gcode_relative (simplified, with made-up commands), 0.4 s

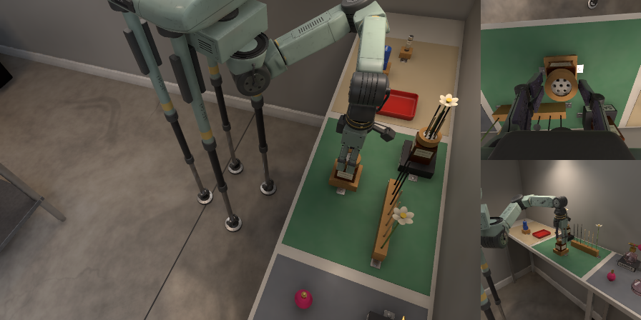R 618 -35 104, 0 0 -100, -27 96 0, 63. Base. Camera 830 -571 868, -47 36 -81, 73 68 -12

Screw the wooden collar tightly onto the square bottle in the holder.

G91 G1 X0.0 Y0.0 Z0.0 A0.1 B0.1 C22.7 S63.3
